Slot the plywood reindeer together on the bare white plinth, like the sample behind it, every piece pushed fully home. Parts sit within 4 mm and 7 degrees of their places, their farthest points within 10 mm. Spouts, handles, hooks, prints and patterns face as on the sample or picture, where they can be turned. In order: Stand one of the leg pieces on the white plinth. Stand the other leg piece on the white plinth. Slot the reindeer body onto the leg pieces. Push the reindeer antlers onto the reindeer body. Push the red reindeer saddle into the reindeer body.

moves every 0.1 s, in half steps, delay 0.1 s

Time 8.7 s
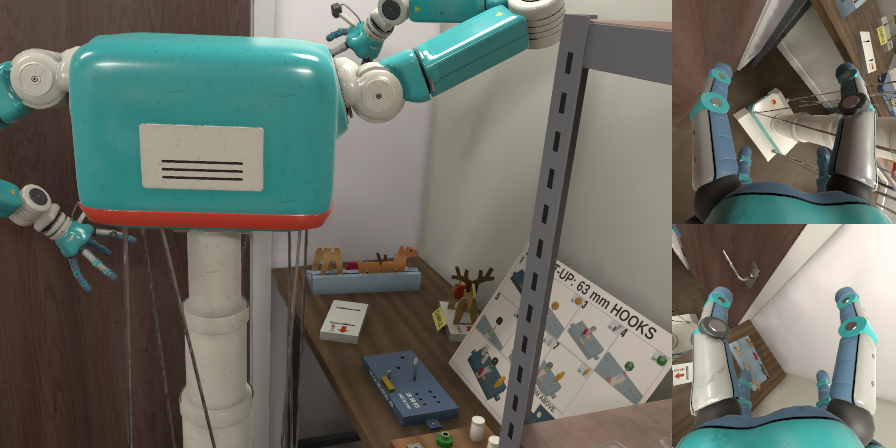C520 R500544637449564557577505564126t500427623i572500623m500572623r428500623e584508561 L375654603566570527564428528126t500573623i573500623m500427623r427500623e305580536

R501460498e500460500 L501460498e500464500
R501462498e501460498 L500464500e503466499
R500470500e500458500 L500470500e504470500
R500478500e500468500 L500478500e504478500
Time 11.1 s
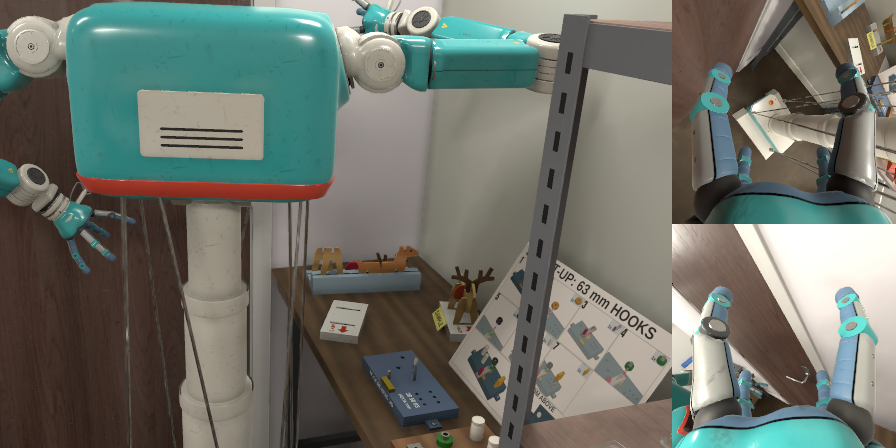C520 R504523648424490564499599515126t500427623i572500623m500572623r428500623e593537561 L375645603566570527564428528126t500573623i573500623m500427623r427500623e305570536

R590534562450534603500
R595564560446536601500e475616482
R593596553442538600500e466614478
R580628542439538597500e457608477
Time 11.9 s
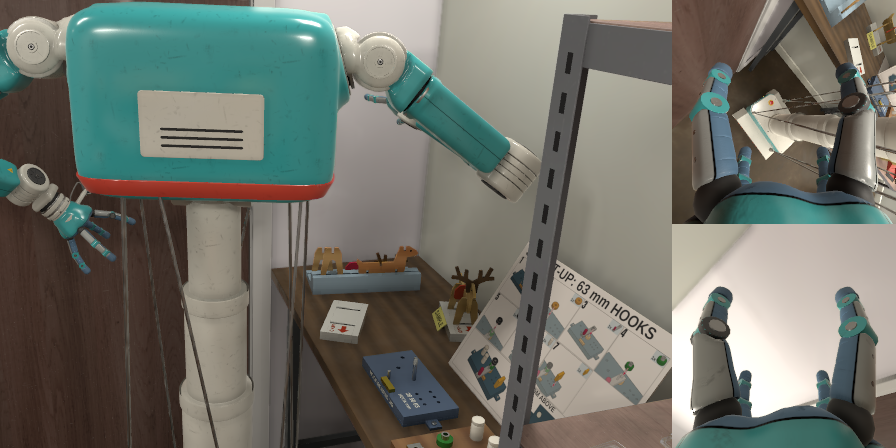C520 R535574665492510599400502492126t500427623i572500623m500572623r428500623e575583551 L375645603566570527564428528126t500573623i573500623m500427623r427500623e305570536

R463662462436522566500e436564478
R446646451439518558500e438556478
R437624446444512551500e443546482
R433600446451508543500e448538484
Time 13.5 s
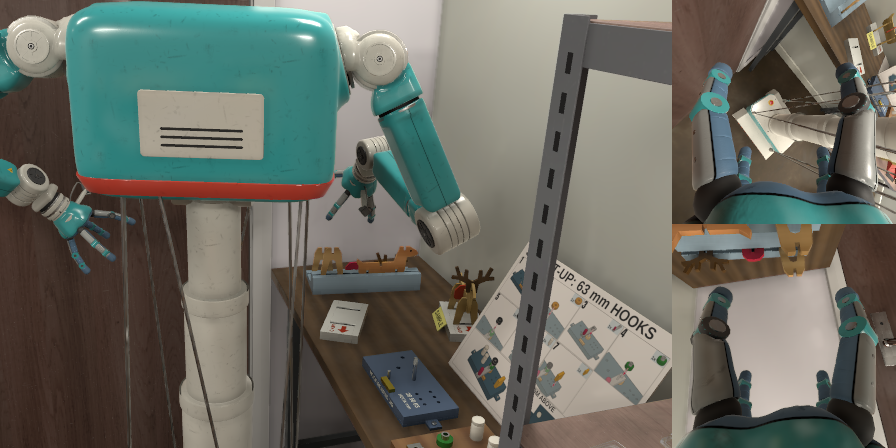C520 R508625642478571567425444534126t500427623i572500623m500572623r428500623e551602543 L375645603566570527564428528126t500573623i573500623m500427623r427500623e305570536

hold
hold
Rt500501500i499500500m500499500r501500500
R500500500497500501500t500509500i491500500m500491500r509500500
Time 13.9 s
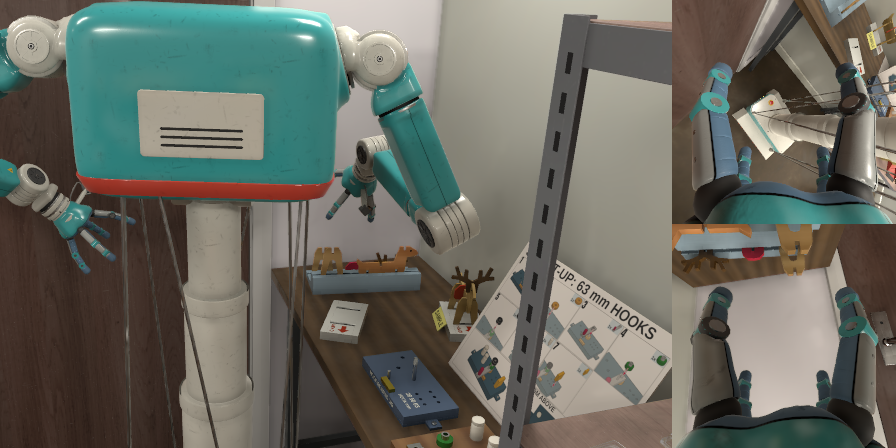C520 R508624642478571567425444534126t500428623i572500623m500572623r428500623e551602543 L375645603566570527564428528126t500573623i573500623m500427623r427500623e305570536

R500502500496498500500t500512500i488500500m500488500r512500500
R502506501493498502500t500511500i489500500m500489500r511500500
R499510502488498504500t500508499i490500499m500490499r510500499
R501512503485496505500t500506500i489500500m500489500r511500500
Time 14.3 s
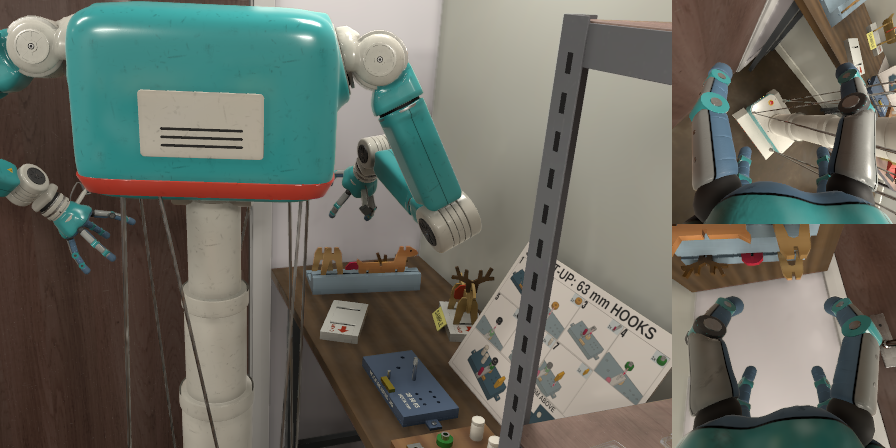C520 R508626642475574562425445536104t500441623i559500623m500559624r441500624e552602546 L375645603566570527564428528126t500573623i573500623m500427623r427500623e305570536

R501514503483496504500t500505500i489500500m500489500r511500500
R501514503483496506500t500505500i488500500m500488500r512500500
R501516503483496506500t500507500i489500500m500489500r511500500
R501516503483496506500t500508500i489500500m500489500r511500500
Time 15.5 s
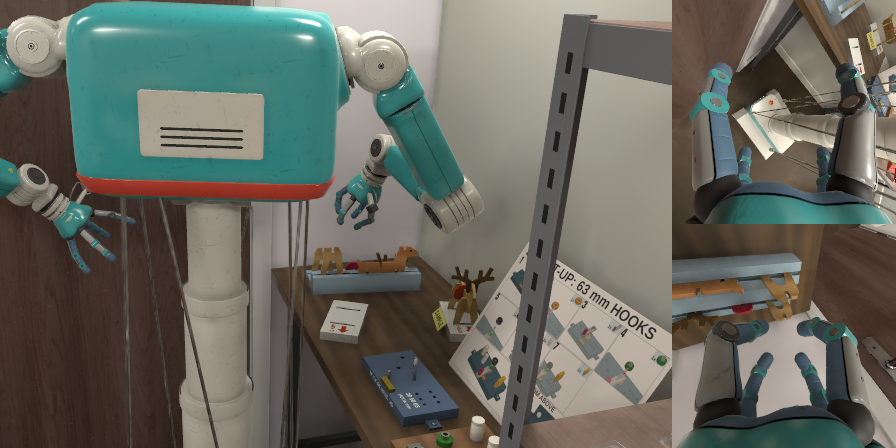C520 R508639644461588526427453549041t500470622i524500622m500524622r476500622e556599563 L375645603566570527564428528126t500573623i573500623m500427623r427500623e305570536

R501516503483496506500
R500516504483496506500t500501500
R501516503483496506500i501500500m500501500r499500500
R501516503483496504500
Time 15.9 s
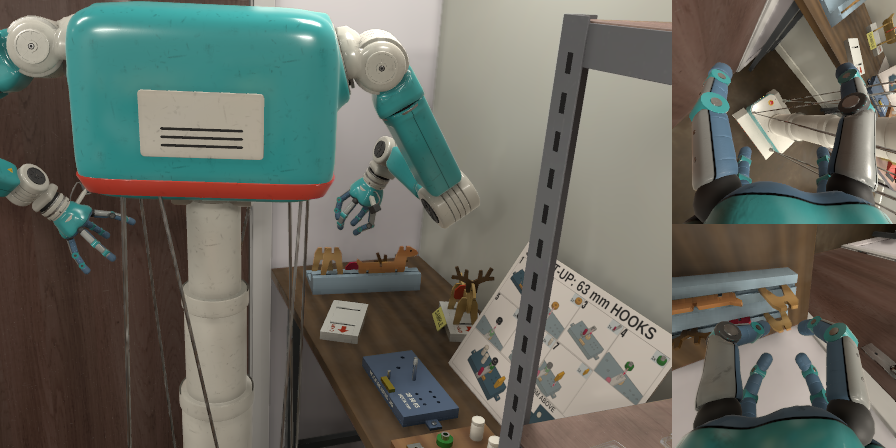C520 R508643644456589512427457553045t500471623i529500623m500529623r471500623e555598569 L375645603566570527564428528126t500573623i573500623m500427623r427500623e305570536

R501516503483496504500
R500516504483496506500
R500516504483496506500
R499514502483496504500
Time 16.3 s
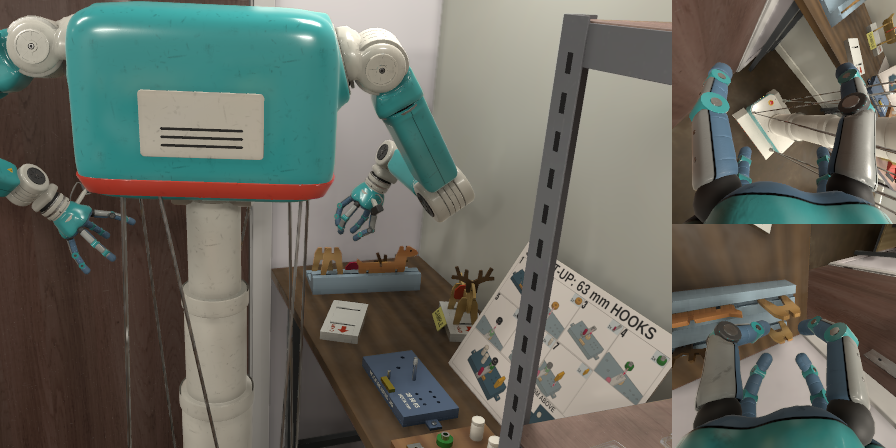C520 R508648645452588499427461556045t500471623i529500623m500529623r471500623e553597576 L375645603566570527564428528126t500573623i573500623m500427623r427500623e305570536

R499512502486496503500
R501508503491498501500
R500504500496498500500
R501500498
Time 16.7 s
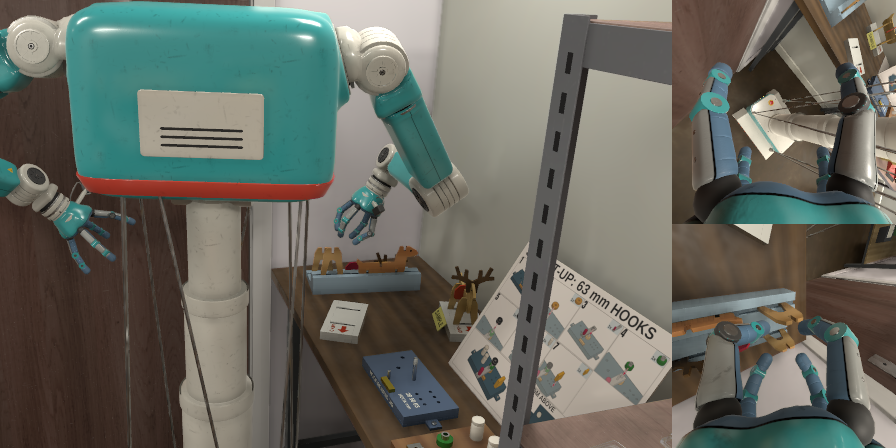C520 R508650645451587491426465558045t500471623i529500623m500529623r471500623e551596580 L375645603566570527564428528126t500573623i573500623m500427623r427500623e305570536

hold
hold
hold
R495504496t500505500i495500500m500495500r505500500
R488512493
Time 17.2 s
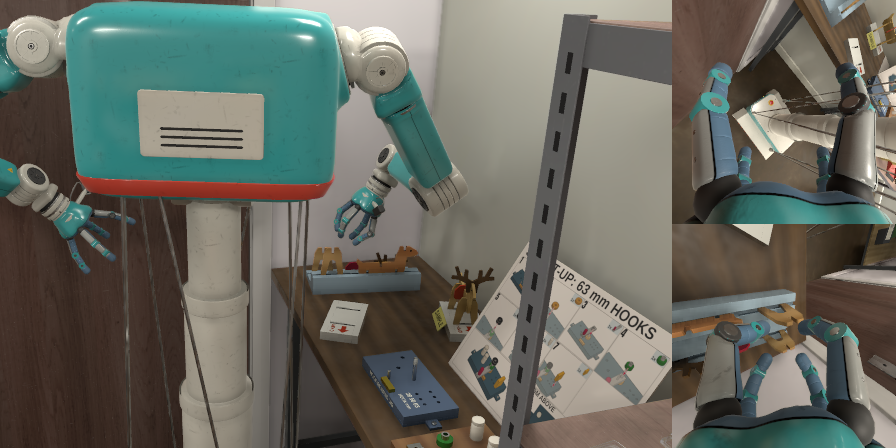C520 R507650644451587491426465557043t500472623i529500623m500528623r472500623e551596580 L375645603566570527564428528126t500573623i573500623m500427623r427500623e305570536

R481520488i495500500m500495500r505500500
R475526486497498501500t500505500i495500500m500494500r506500500
R476528489i495500500m500495500r505500500
R483526494t500505500i495500500m500494500r506500500
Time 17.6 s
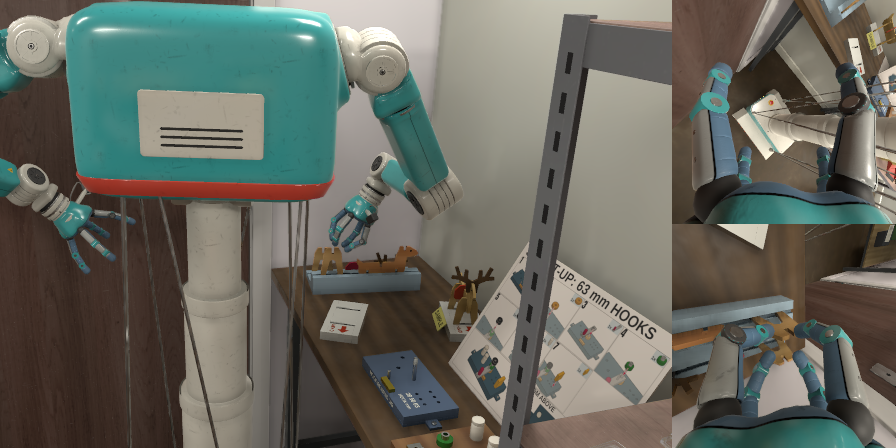C520 R503656642451586489426465557030t500478623i522500623m500522623r478500623e548598579 L375645603566570527564428528126t500573623i573500623m500427623r427500623e305570536

R485524494t500505500i494500500m500494500r506500500
R486520497t500505500i494500500m500494500r506500500
R490514498t500505500i494500500m500494500r506500500
R494508498t500505500i494500499m500494499r506500499
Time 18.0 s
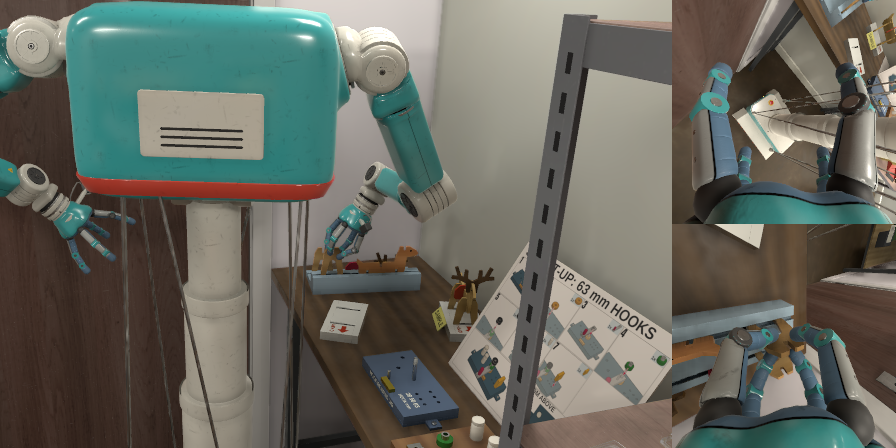C520 R500661641451586489426465557018t500484623i516500624m500516624r484500624e545600579 L375645603566570527564428528126t500573623i573500623m500427623r427500623e305570536

R498502499t500505500i494500499m500494499r506500499
Rt500505500i494500500m500494500r506500500
R500498500t500501500i499500500m500499500r501500500
Rt500512492i482500488m500482488r518500488
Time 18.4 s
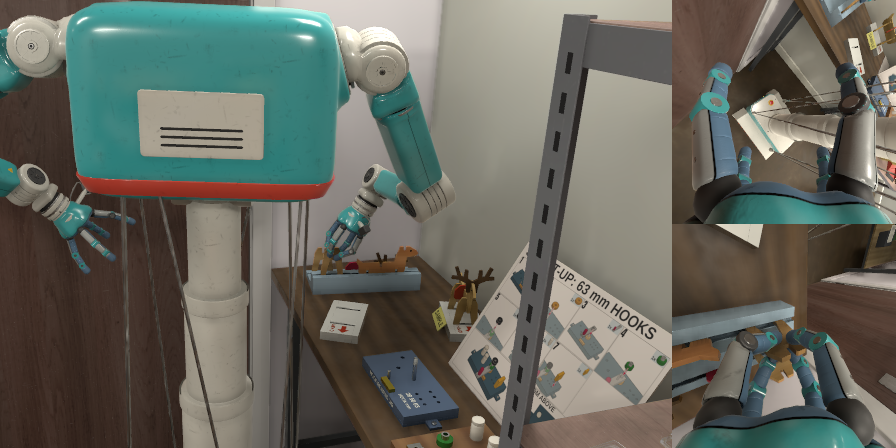C520 R499662641451586489426465557010t500488624i512500624m500512624r488500624e545600579 L375645603566570527564428528126t500573623i573500623m500427623r427500623e305570536

Rt500523482i467500471m500467471r533500471
Rt500529474i461500459m500461458r539500458
Rt500527477i462500461m500462461r538500461
Rm500462460
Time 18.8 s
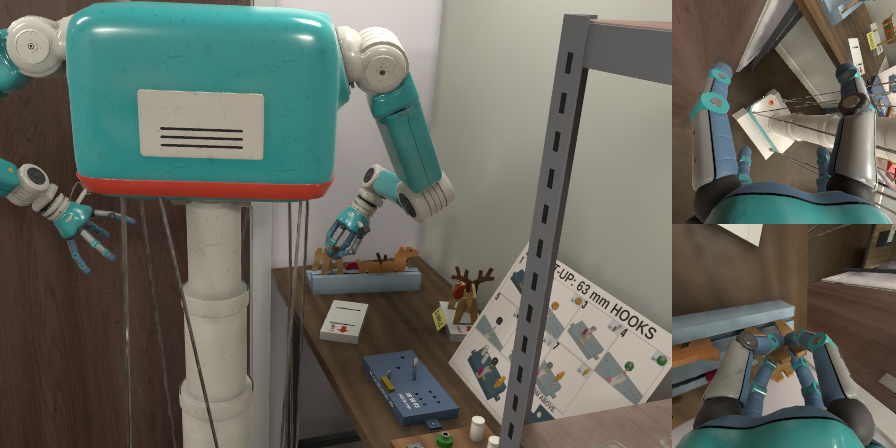C520 R499662641451586489426465557005t500491621i510500622m500509622r491500622e545600579 L375645603566570527564428528126t500573623i573500623m500427623r427500623e305570536

R501496498
R501486496
R501478496501500498500
R500478494
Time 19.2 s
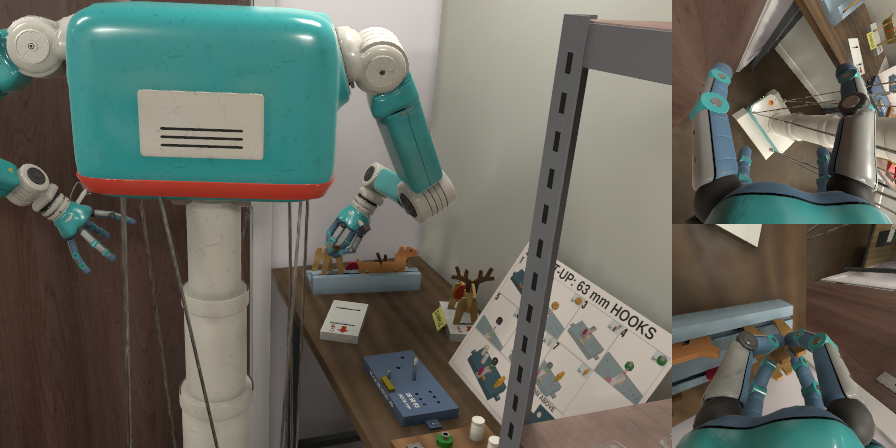C520 R500660641451587490426465557005t500491621i510500622m500509622r491500622e546600578 L375645603566570527564428528126t500573623i573500623m500427623r427500623e305570536

R500482489504502495500e503506482
R502482477510506491500
R501480464514508486500
R503480448515512482500t500525479r538500460
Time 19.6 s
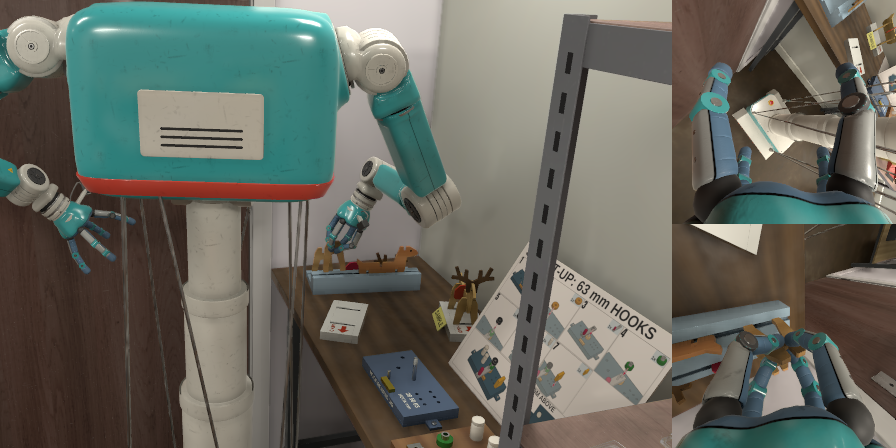C520 R500656637457590498426466558005t500491621i510500622m500509622r491500622e548601571 L375645603566570527564428528126t500573623i573500623m500427623r427500623e305570536

R503482430516516480500
R504486416513518483500
R507490404507520488500
R507496398497520492500e501498397
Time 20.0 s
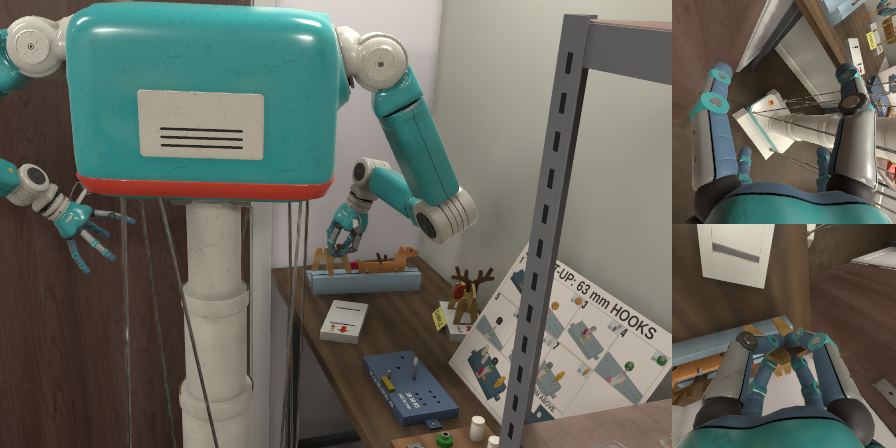C520 R502653620469594512430469565005t500491621i510500622m500509622r491500622e552602550 L375645603566570527564428528126t500573623i573500623m500427623r427500623e305570536

R507504398491518496500
R508514400488518504500
R510522407488518508500
R509528422491516514500
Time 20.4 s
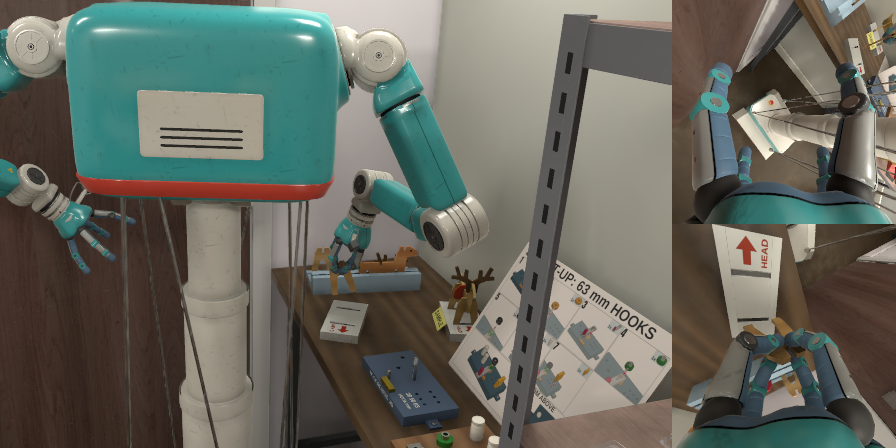C520 R504656598469595509441474577005t500491621i510500622m500509622r491500622e552599529 L375645603566570527564428528126t500573623i573500623m500427623r427500623e305570536

R508532441496512516500
R505528464501508515500
R503518482502506511500
R501508492
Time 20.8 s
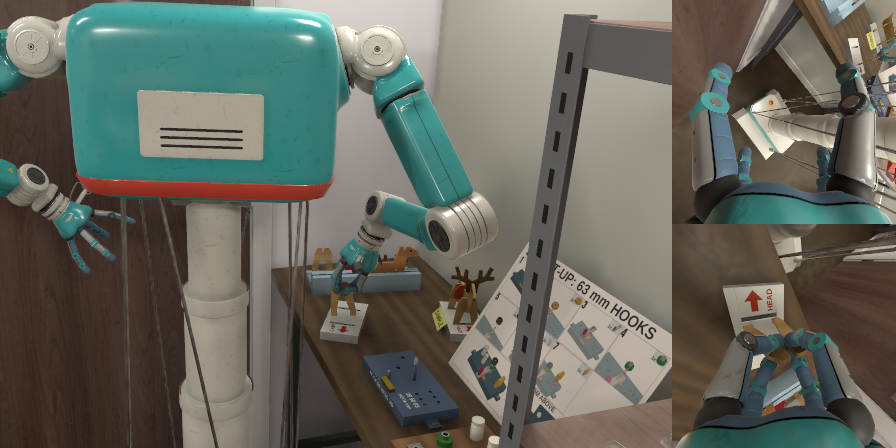C520 R505662589460591510450469581005t500491621i510500622m500509622r491500622e552594518 L375645603566570527564428528126t500573623i573500623m500427623r427500623e305570536

hold
Rt500525480i462501460m500462459r537501460
hold
R501498503
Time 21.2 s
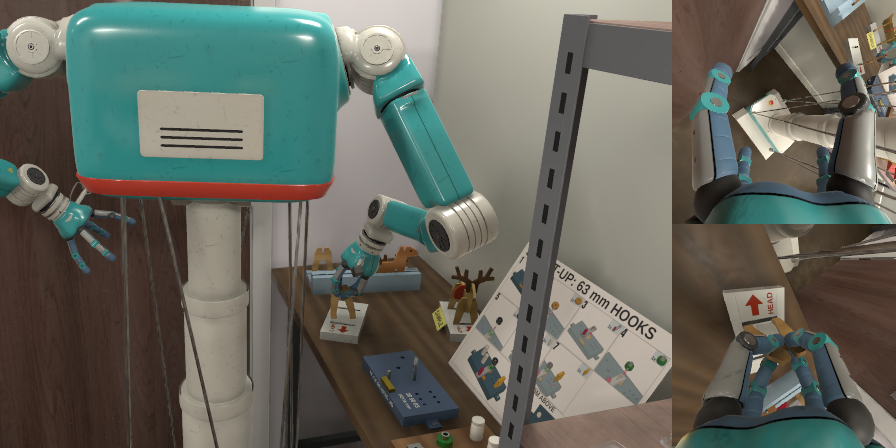C520 R505662588460591510450469581005t500491621i510500622m500509622r491500622e552594518 L375645603566570527564428528126t500573623i573500623m500427623r427500623e305570536

R501502503502500501500
R503506503504500501500
R504506501503498503500
R504508501503498503500
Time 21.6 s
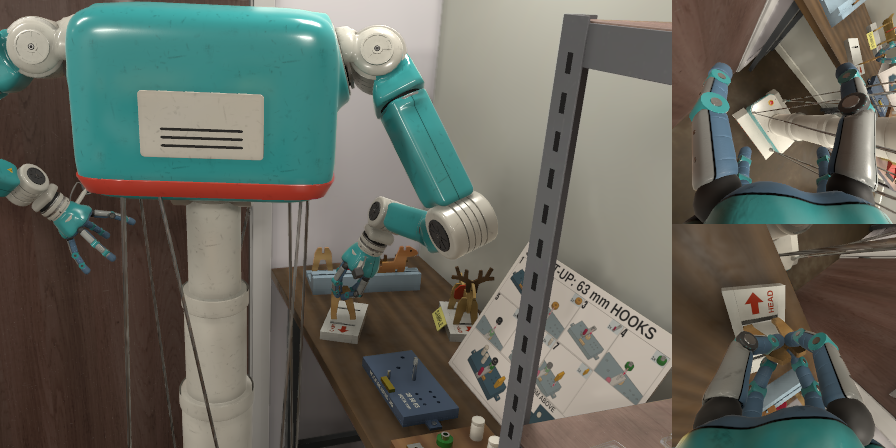C520 R505663589458590512450467580005t500491621i510500622m500509622r491500622e552594518 L375645603566570527564428528126t500573623i573500623m500427623r427500623e305570536

R501508503
R499508502t500524481i462501460r537501460
R500506500i462501460r537501460
R500504500i462501460r537501460
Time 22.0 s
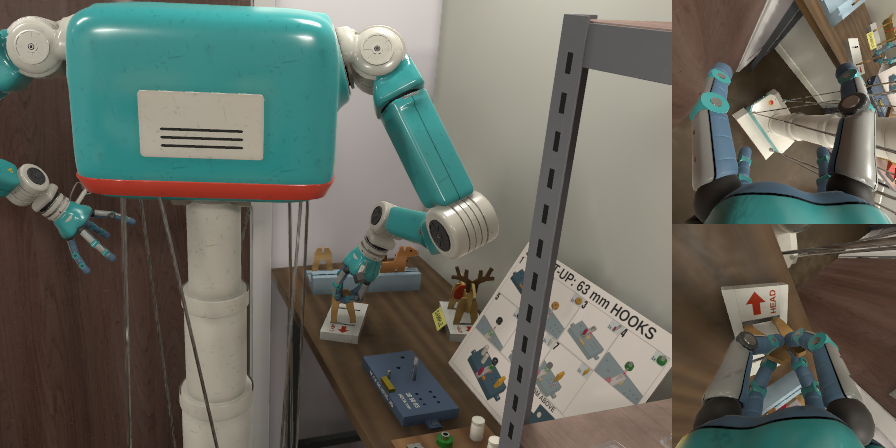C520 R505665589458590512450466580005t500491621i510500622m500509622r491500622e552595519 L375645603566570527564428528126t500573623i573500623m500427623r427500623e305570536

R498502499i462501460r538501460
R496502500i462501460r538501460
R500502500502500505500i462501460r537501460
R506502500504500512500i462501460r537501460
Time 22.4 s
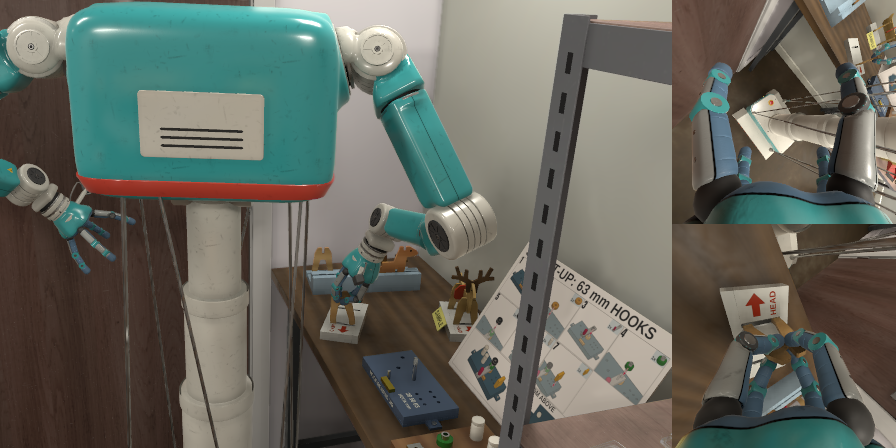C520 R505666589456589513450464579005t500491621i510500622m500509622r491500622e552595519 L375645603566570527564428528126t500573623i573500623m500427623r427500623e305570536

R509504499503500514500i462501459r537501460
R509506499502502511500i462501460r537501461
R506508500i462501459r537501460
R504508501501500503500i462502459r537502460
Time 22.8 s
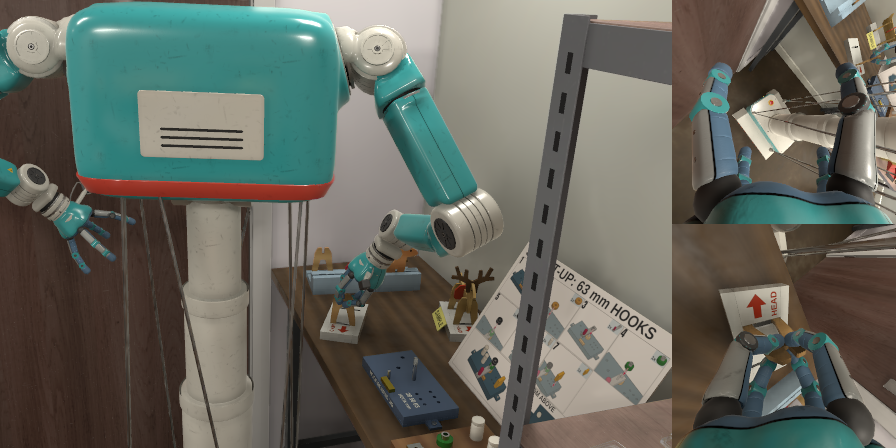C520 R506668589449585514454460579005t500491621i510500622m500509622r491500622e554593519 L375645603566570527564428528126t500573623i573500623m500427623r427500623e305570536

R502508501i462502459m500462458r537502460
R502508501t500524482i462502460r537502460
R502506501i462502460r537502460
Ri462502460r537502461
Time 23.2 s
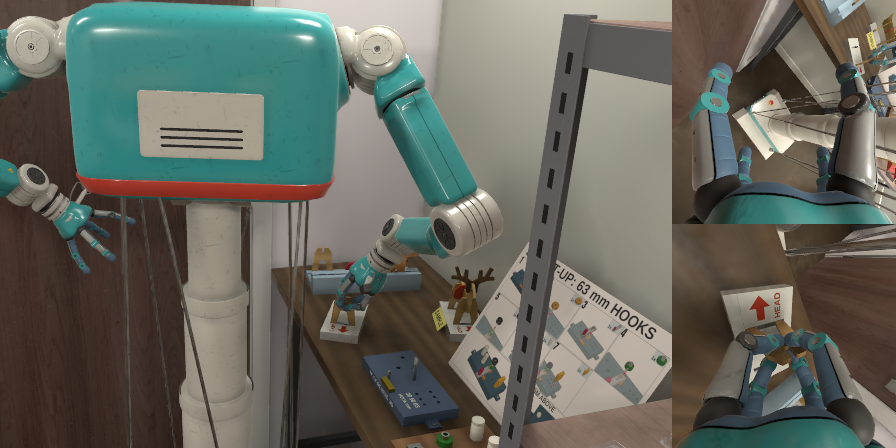C520 R507670589448585514454459579005t500491621i510500622m500510622r491500622e554594519 L375645602566570527564428528126t500573623i573500623m500427623r427500623e305570536

Ri462502460r537502461
Ri462502460r537502461
Rt500519488i468502472m500467471r531502473
R499500502t500507497i487501493m500487493r513501493
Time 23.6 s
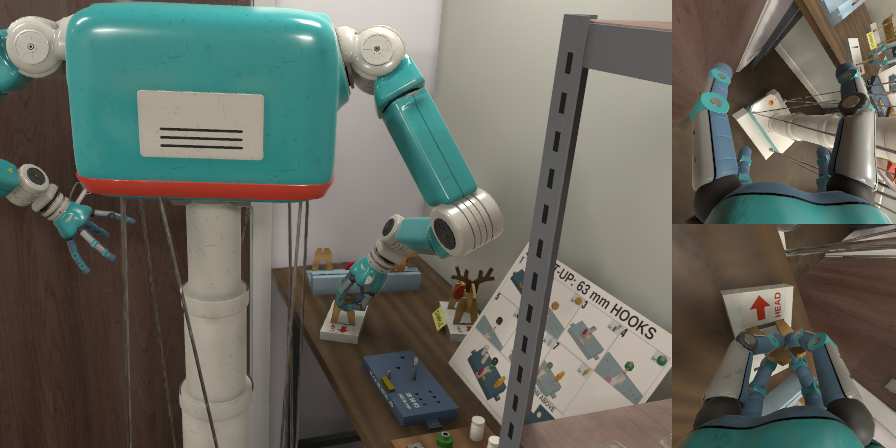C520 R507670589449585514454459579005t500491621i510500622m500510622r491500622e554594519 L375645602566570527564428528126t500573623i573500623m500427623r427500623e305570536

R499498502t500499500i501500500m500501500r499500500
Rt500498499i502500500m500502500r498500500
Rt500497499i504500500m500503499r497500499
Rt500497500i504500500m500503500r497500500
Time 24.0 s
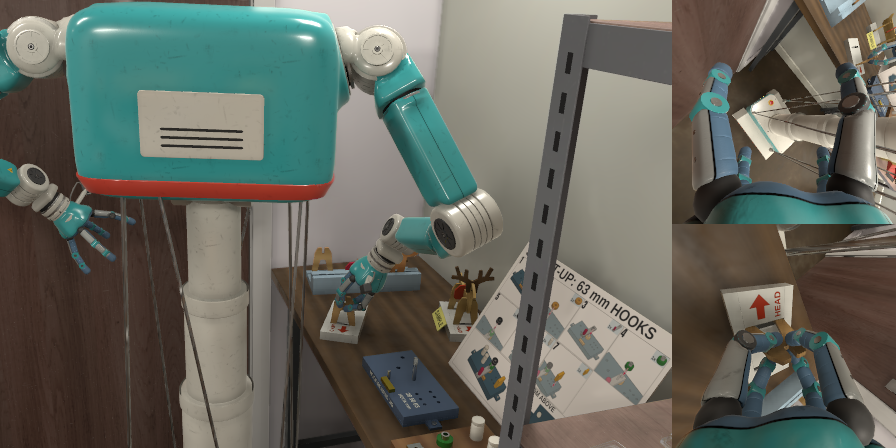C520 R507669589449585514454459579011t500488621i512500622m500512622r488500622e554594519 L375645603566570527564428528126t500573623i573500623m500427623r427500623e305570536

Rt500486501i514500500m500514500r485500500
Rt500480501i517500501m500519500r482500501
R500496500t500485501i513500501m500514500r486500501
R500492500t500494501m500507501
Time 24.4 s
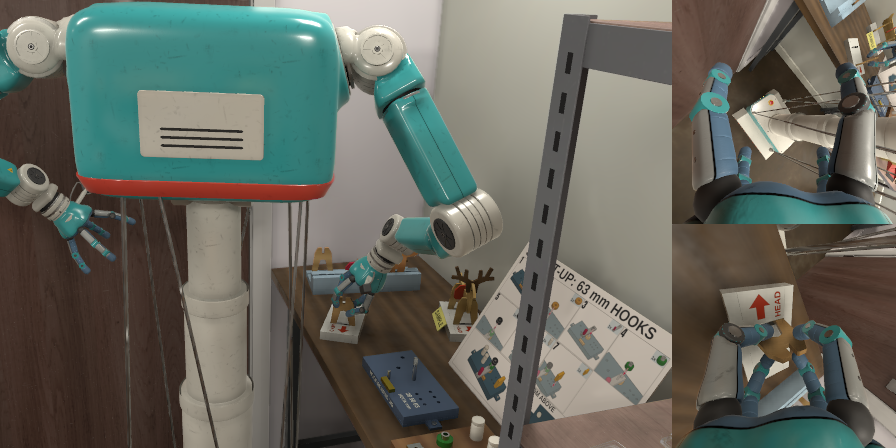C520 R506669589449585514454459579044t500470622i527500623m500527622r473500623e554594519 L375645603566570527564428528126t500573623i573500623m500427623r427500623e305570536

R501486498t500501501
R501476498
R499466502499500497500t500501500e501496492
R498462506498500493500
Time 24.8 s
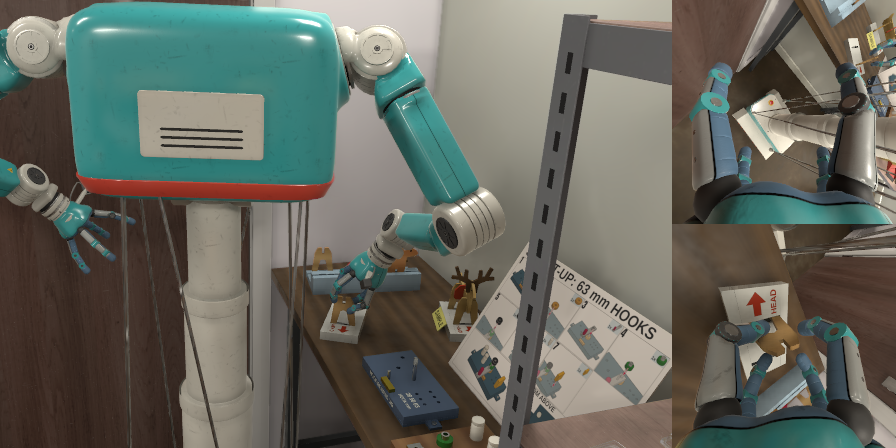C520 R507665589450585514454460579045t500471623i529500623m500529623r471500623e555593518 L375645603566570527564428528126t500573623i573500623m500427623r427500623e305570536

R496462509498498489500
R496466516496496481500
R494470526495496474500
R492474538499494470500
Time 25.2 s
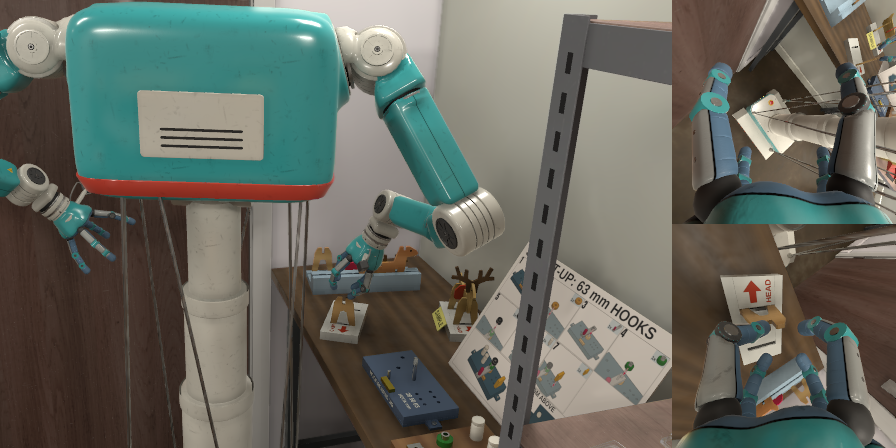C520 R506658593462592511447468579045t500471623i529500623m500529623r471500623e555595522 L375645603566570527564428528126t500573623i573500623m500427623r427500623e305570536

R491478546502494467500
R493480553510496469500
R492482559518496475500
R492486565524494481500
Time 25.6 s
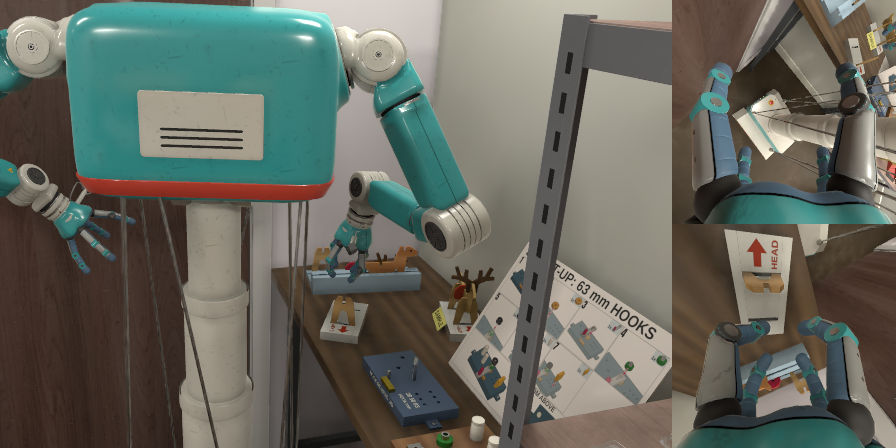C520 R505654605483597518438475575045t500471623i529500623m500529623r471500623e552600534 L375645603566570527564428528126t500573623i573500623m500427623r427500623e305570536

R492490570525492486500e484516537
R491492578523490490500
R492492589520488493500
R491496595512488496500
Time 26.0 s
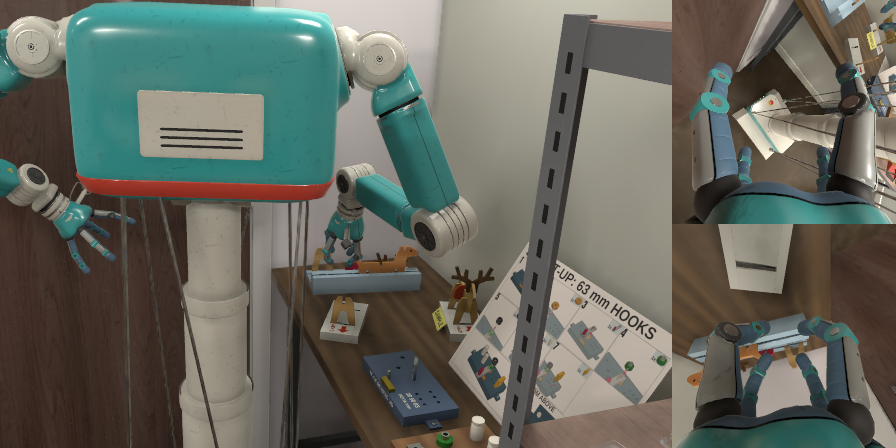C520 R503652623489594533431469565045t500471623i529500623m500529623r471500623e549603545 L375645602566570527564428528126t500573623i573500623m500427623r427500623e305570536

R489498601505486498500
R490498599499486502500
R489502594491486507500
R492504583482486513500
